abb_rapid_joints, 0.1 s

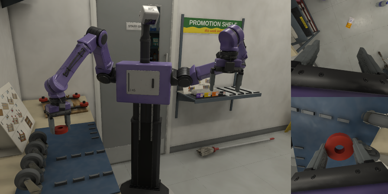R joints 146 -6 -17 103 33 -55 119, 498 -331 144, 0 -1 -100, 78 -63 1, 60. L joints 152 68 55 97 58 142 151, 436 392 357, 0 0 -100, 0 100 0, 94. Torso joints 778. Base. Camera 1305 166 550, -95 -12 -27, -13 99 2
T_ROB_R: MoveAbsJ [146.3,-5.7,-17.3,103.0,33.2,-54.7,118.7], vmax, fine, tool0;
T_ROB_R: g_MoveTo 60.3;
T_ROB_L: MoveAbsJ [151.5,68.3,54.6,97.5,57.7,142.4,150.8], vmax, fine, tool0;
T_ROB_L: g_MoveTo 94.0;
Set_torso [778.5];
Set_base [0.0,0.0,0.0];

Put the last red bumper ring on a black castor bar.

T_ROB_R: MoveAbsJ [153.6,-1.0,-24.6,113.0,29.0,-51.4,109.1], vmax, fine, tool0;
T_ROB_R: g_MoveTo 50.3;
T_ROB_L: MoveAbsJ [151.6,68.3,54.6,97.6,57.6,142.4,150.8], vmax, fine, tool0;
